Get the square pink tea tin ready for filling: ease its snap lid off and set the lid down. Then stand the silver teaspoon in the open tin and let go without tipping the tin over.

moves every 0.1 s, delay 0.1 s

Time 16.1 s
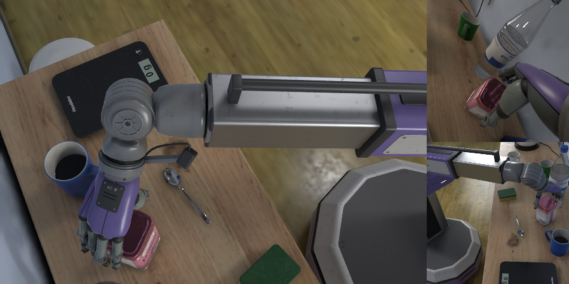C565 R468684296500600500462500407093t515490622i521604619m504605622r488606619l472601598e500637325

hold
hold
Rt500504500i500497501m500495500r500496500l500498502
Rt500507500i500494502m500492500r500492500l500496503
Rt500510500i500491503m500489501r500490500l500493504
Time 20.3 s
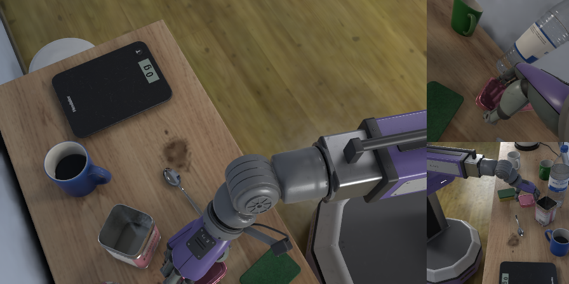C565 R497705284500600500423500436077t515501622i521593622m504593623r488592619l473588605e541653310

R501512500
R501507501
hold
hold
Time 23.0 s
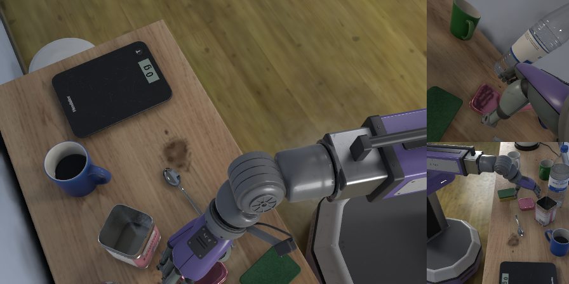C565 R497698283500600501422500437092t515494622i521600620m504602623r488602619l471599600e542649309

Rt500498500i497502500m500470497r499481501l501492503
Rt500497500i495502499m501451485r500455493l502472505
Rt500497500i495502499m502447470r503437469l507445491
Rm502465473r504449458l509445473
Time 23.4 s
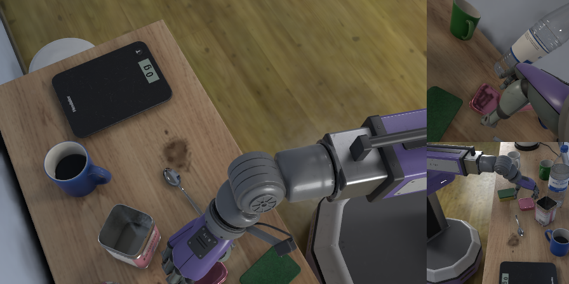C565 R497698283500600501422500437077t515491622i518602619m504564616r487572619l472582605e541649309

Rl509462467
Rm501494492l505487480
Rm501496493l502497493
R500498501t500502500i500498501m500497494r500499499l502499495
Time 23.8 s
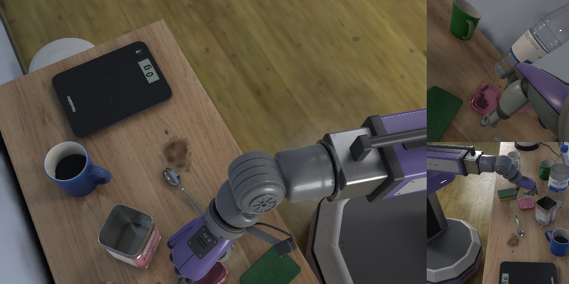C565 R497698283500600501422500437066t515490622i515603619m506538592r491532579l480534576e542649309

R500494502t500506500i500495502
R500488503500500499500t500509499i500492502m500500498
R501479506t500511499i500491502
R500471508501500498500t500509499i500491500
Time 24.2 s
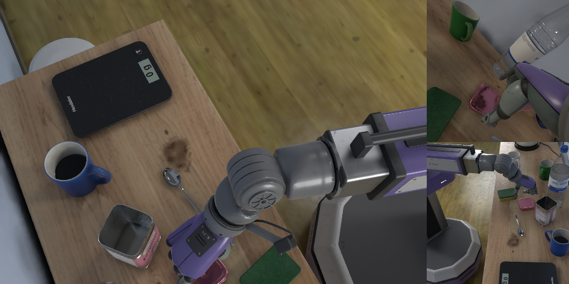C565 R497695284500600501422501437055t515497622i515597620m506536587r491531579l481533571e541648309

R500465510502500498500t500510494i500491496
R500463510502500498500t500511488i500491491l501500500
R500463511502500498500t500509487i500490486
R500465512502500497500t501509490i501490488
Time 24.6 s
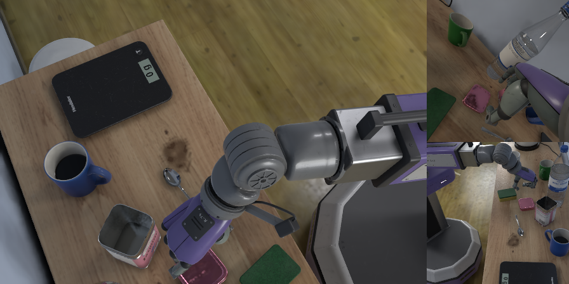C565 R497684287502600502422503437037t515509617i515586617m506537587r491531579l481533571e540637311

R499471516502500497500t501509493i501490492
R499478522503500496500t502510495i502490497
R498487528504500495500t501511497i501491499
R498496531504500494500t501510499i501495500
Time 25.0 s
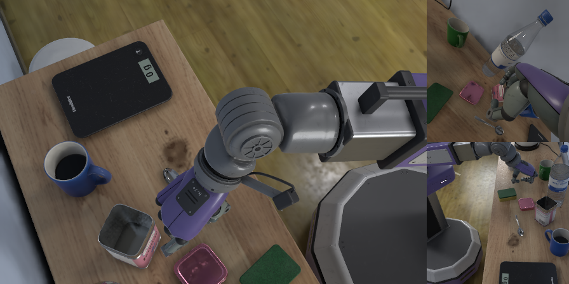C565 R497671295507600506423510437018t517522605i517572605m506537587r491531579l481532571e537626315

R498506530504500495500t500504500i500495500
R499515525504500496500i500496500
R500524518503500497500
R500531513502500498500t500501500
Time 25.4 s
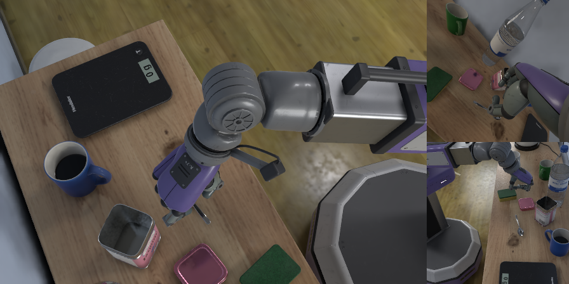C565 R496675306514598511423518438008t517528604i518566605m506537587r491531579l481532571e533626322

R500534510t500500499i500497499r500500499
R500535509501500499500t500504498i501494497m500499497r500499497l501499497
R500535508t500501500i500500499m500499500r500500499l501500500
R500535508501500499500i500502500m500500501
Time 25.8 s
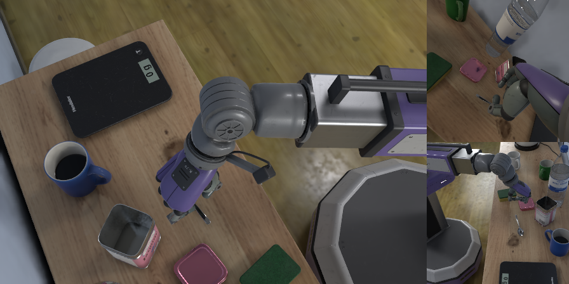C565 R496689310516598513424521438004t517530603i518562604m506536585r491531577l482532570e532636324

R501534508
R501531508501500500500
R501523506501500500500
R500514504
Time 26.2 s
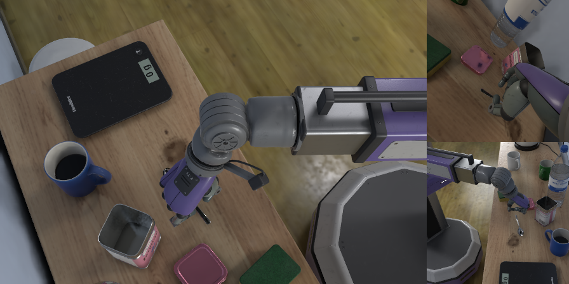C565 R496703312517598514424522439006t517530604i518565604m506536587r491531578l482532570e531648326

hold
R501501501
hold
hold
hold
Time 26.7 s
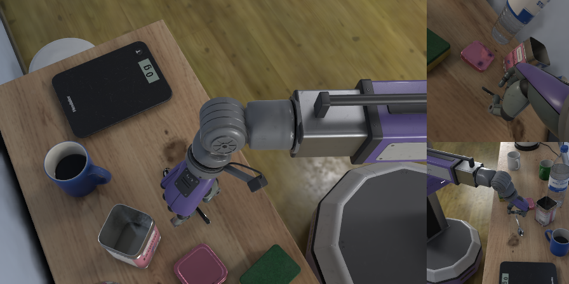C565 R496705313517598514424522439006t517530604i518565604m506536587r491531578l482532570e531651327

R501503501
R500508502
R500514502
R500516501
R501516501
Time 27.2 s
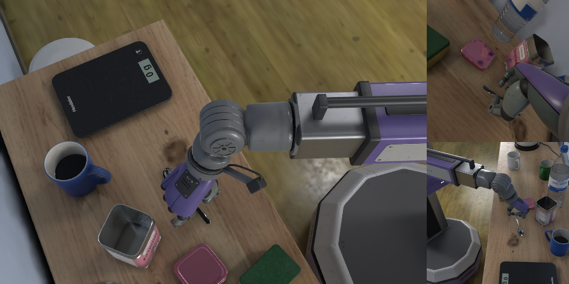C565 R496709313517598514424522439006t517530604i518565604m506536587r491531578l482532570e531654327

R501514501
R501510501
R501507501
hold
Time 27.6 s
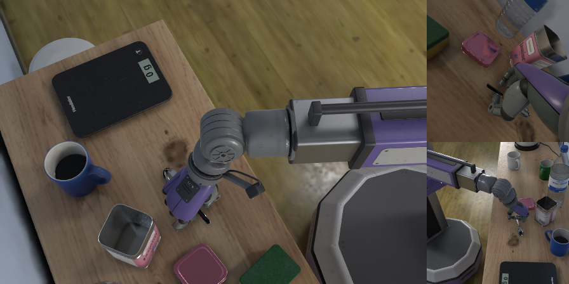C565 R496714313517597514424522439006t517530604i518565604m506536587r491531578l482532570e531658327

hold
Ri499501502
Ri499502503
hold
R501502501
R501503501i499503503
R501504501
Ri499504503
hold
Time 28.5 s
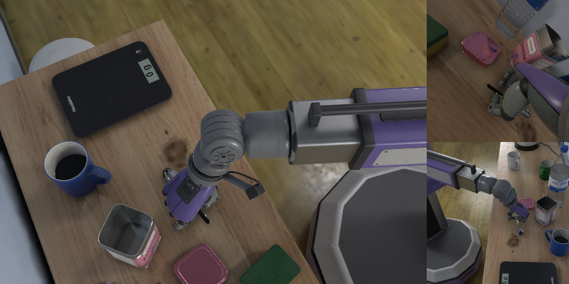C565 R495715313517598514424521439005t517530604i518563604m506536587r491531578l482532570e531659327

Ri498505504
Ri498506504
Rt500502500i499501503
Rt500505500i500497501
R502502501
Rt500505499i500496500
Ri500496500
R501500501t500502500
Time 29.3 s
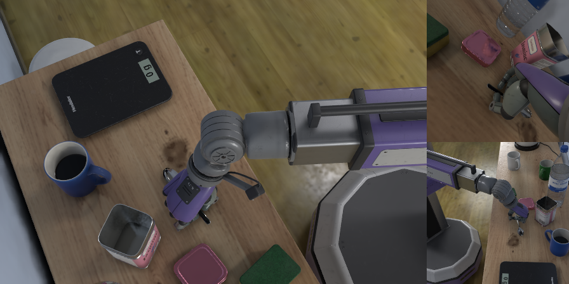C565 R496715313517598514424522439000t517534604i519559603m506536587r491531578l482532570e531659327

Rt500502500i500496500
Rt500503500i500496499
R501500501t500504500
R501501501t500500499i500499499
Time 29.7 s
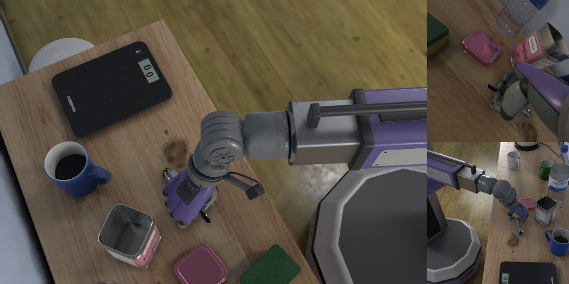C565 R496716313517598514424522439000t517537604i519554603m506536587r491531578l482532570e531659327

Rt501503498i501498499m500499498r500500498l501500499
Rt501504497i501497498m500498496r500499496l501499496
R501501501t501504498m500498496l502499496
R501502501i500496498m500498496r500499496l502499496
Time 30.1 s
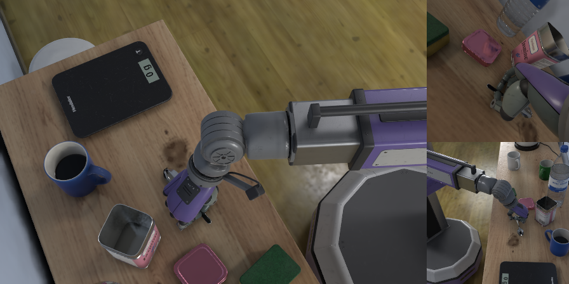C565 R496716313517598514424522439000t518538604i520554602m506535585r491531577l482532569e531659327

Rt500504497m500498496r500499496l502500496
Rt501505497i501495498m500498496r500499496l501499496
Ri501495497m500499496r500499496l501499496
Rm500499496r500499496l501500496
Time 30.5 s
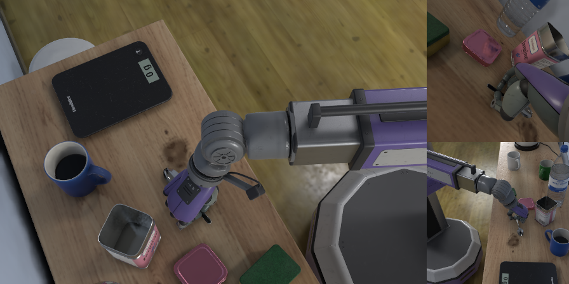C565 R496716313517598514424522439000t517538604i520554602m507533581r492530572l483531563e531660327

Rm500499496r500499496l501500497
Rm500499496r500499496l501500498
Rm500499496r500500496l500500498
hold
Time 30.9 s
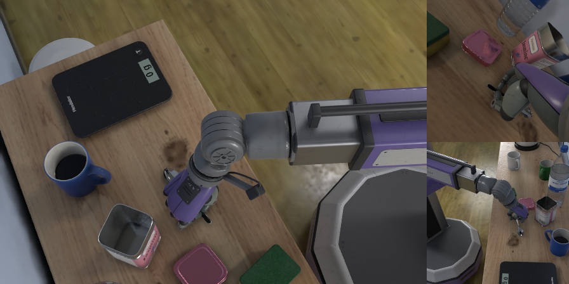C565 R496716313517598514424522439000t517538604i520554602m507532576r492529568l484530559e531660327

R501500501499500498500m500500497r500500496l500501499
R500496501496501496500
R500490502493502494500
R500484502490503492500t500506496i501495498m500501498r500500497
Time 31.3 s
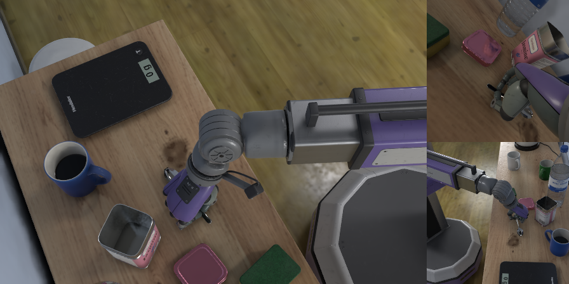C565 R496716313519597513424523439000t518538604i520554602m507531573r492529566l483531557e530659328

R500482503488503491500
R499482503487503490500
R499485503489503491500
R499488502491503492500
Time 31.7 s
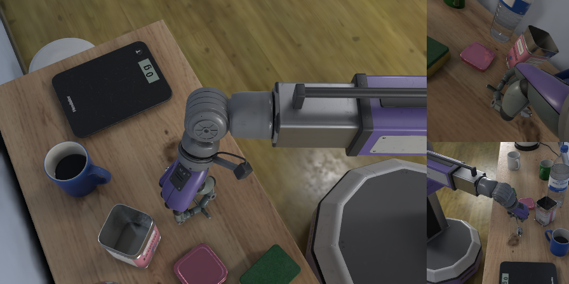C565 R496709313531595497425522438000t518538605i520552601m507532570r492528564l483531557e525656334

R500492501494502495500
hold
R501498501
hold
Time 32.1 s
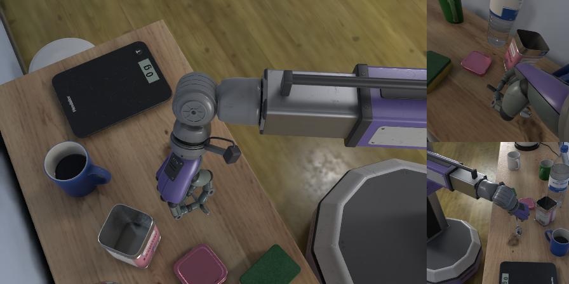C565 R496706313538592487425522438000t518538605i520552601m507532570r492528564l483531557e521654338

hold
R500497501497501498500
R500494502495502496500t500507494i500497499
R499489503491503493500
R498485504488503490500
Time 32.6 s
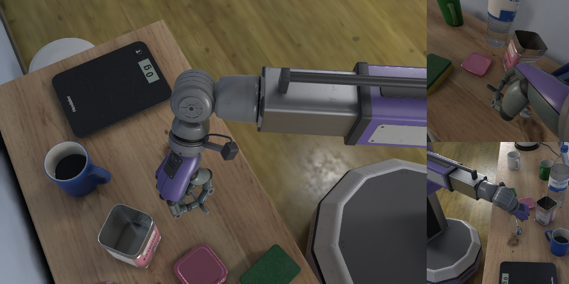C565 R496705314540590484424522439000t518538605i520552601m507532570r492528564l483531557e520654340

R497483505486504488500
R497484506485504488500
R497485506485505488500
R497484506485505488500
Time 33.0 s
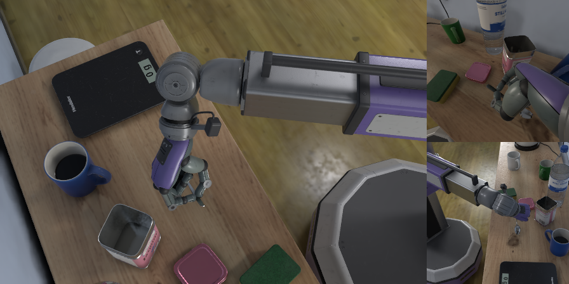C565 R495698314551579467425523438000t518538605i520552602m507532570r492528564l483531557e514654348

R496481504486506490500
R494475502486508492500
R493468500487512494500
R493463498488514496500
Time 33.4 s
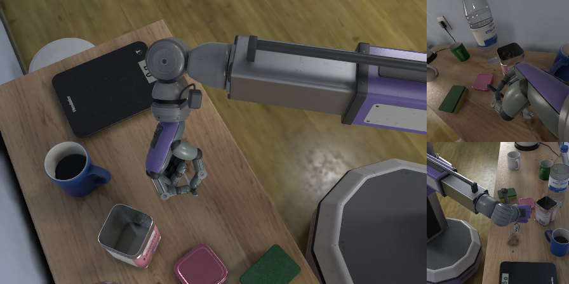C565 R493690315557563448422521441000t518538605i520552602m507532570r492528564l483531557e510655356

R493461496488516498500
R492461495488516498500
R490463494488516499500
R488467492488516499500
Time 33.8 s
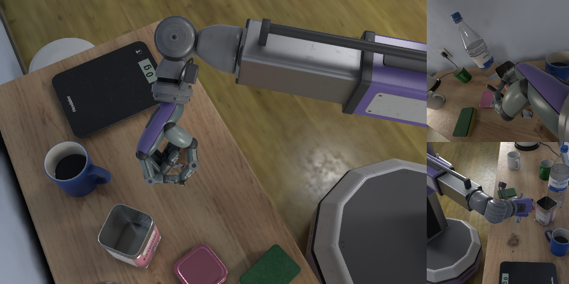C565 R489675313547551428412516454000t518538605i520552602m507532570r492528564l483531557e514649359

R486470491488516500500
R485473490487516501500
R484475489488516502500t500507493i500498499
R483478488488516502500
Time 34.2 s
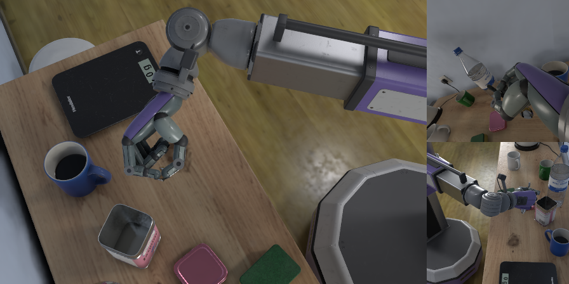C565 R483663309530537412405510472000t518538605i520553602m507532570r492528564l483531557e519646357

R482484487488516502500
R481491486488516503500
R480498485489516503500
R480501485489515504500
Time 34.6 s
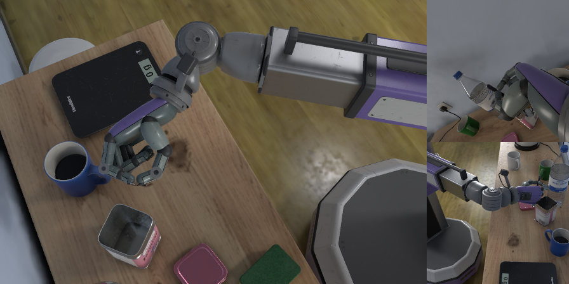C565 R474655303509523403400505491000t517539604i519554603m507532570r492528564l483531557e522647351

R484502488492512503500t501504498i501493496
R490502492494509502500
R496501496
Rt501506497i502493495
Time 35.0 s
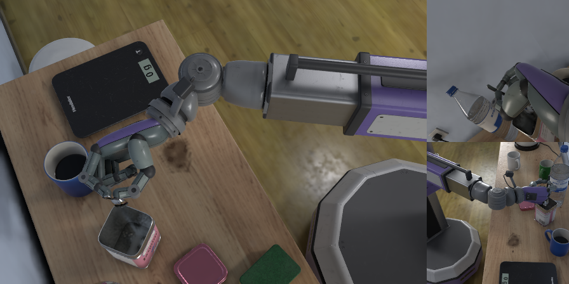C565 R467656299494512401400501506000t517539603i519555604m507532570r492528564l483531557e523653344

R501500500500501501500
R501499500
hold
R502500501499502500500
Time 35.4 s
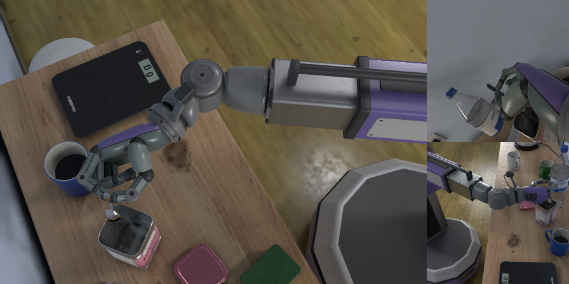C565 R466656298491510401400500509000t517539603i522554603m507532570r492528564l483531557e524654343

R503503501497504500500
R505508502494507501500
R506513503491510502500
R506519506490512502500
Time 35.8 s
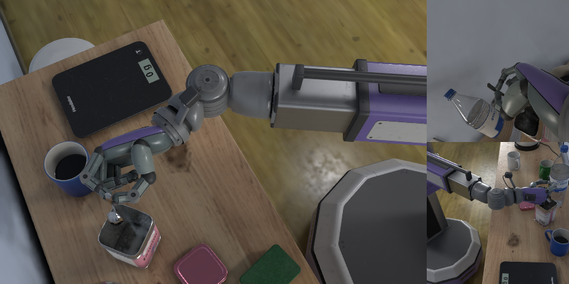C565 R467657298486507401401500515000t517539604i522553603m507532570r492528564l483531557e527657341

R505526508491512502500
R503529509493512502500
R502530508494511502500
R501529506496508501500
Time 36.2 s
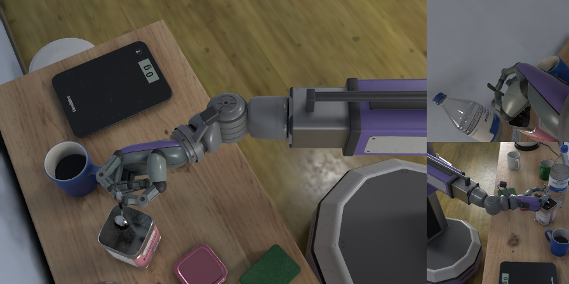C565 R468667301470494405405500530000t517539604i522553603m507532570r492528564l483531557e534670338

R500527503498504500500
R500523502499502500500
R501519501
R501514501500500500500
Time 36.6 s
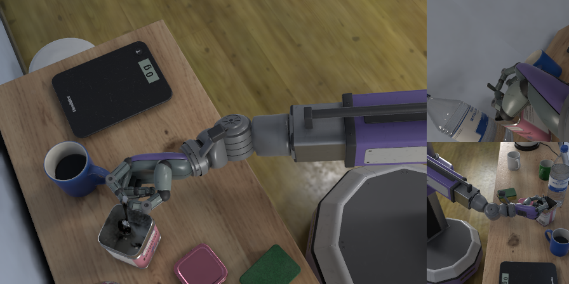C565 R467677302463490408407500538000t517539604i522553602m507532570r492528564l483531557e536680336

R501509500
R501505501
hold
hold
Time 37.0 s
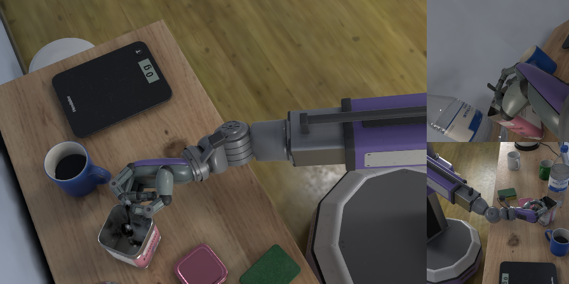C565 R467682302462490408407500538000t517539604i522553602m507532570r492528564l483531557e536684336

hold
R500499500t501505497i499495497m500500501r500501500l500500502
Rt500500499i498500499m500501507r500500503l500500506
Rt500495501i497507501m500502512r499502510l500501510
Rt500494500i496511502m500502510r499501508
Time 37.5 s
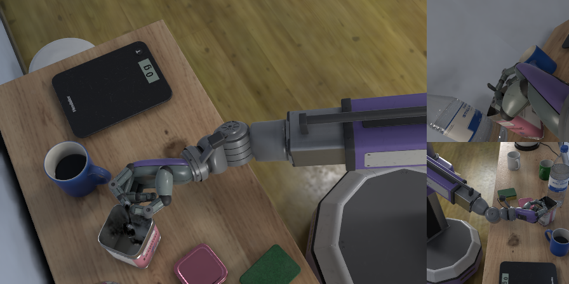C565 R467683302463490408407500538000t517539603i521553602m507533574r492529567l483531559e536684336

Rt500493501i496512503m499503509l500501505
Ri498506501m499502507r500501503l500500502
Rm500501503r500501503l500501502
Ri500499500m500501502r500501503l500501502
